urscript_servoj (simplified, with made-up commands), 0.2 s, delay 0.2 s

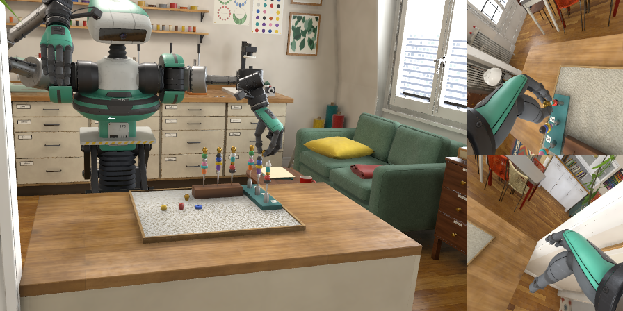R joints 110 41 -69 87 -107 95 -137, 575 -176 424, 0 0 -100, 100 0 0, 96, tips 15 -12 123, 21 106 124, 4 106 125, -13 107 122, -28 104 102. L joints 101 70 -91 95 67 -84 69, 542 414 200, -13 -12 -98, -71 -68 18, 9, tips 15 -33 124, 24 -55 125, 6 -59 125, -10 -43 56, -22 -42 51. Torso joints 291. Base. Camera 1923 -144 563, -92 30 -25, 30 95 5
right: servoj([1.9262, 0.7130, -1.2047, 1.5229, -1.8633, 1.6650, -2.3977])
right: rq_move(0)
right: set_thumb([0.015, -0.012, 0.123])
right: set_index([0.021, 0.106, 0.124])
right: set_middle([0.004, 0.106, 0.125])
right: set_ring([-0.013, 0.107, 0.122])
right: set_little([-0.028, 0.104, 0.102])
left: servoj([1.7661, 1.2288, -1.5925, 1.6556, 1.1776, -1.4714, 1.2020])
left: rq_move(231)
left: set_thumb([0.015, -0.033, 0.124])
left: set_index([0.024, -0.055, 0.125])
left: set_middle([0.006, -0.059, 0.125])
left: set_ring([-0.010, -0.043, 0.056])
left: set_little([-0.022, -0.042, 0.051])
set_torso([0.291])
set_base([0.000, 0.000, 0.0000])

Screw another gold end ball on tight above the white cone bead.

left: servoj([1.7591, 1.2528, -1.5936, 1.6374, 1.1741, -1.4469, 1.1669])
left: rq_move(255)
left: set_thumb([0.015, -0.040, 0.122])
left: set_index([0.023, -0.053, 0.124])
left: set_middle([0.006, -0.053, 0.123])
left: set_ring([-0.011, -0.042, 0.056])
set_base([0.000, 0.000, 0.0001])
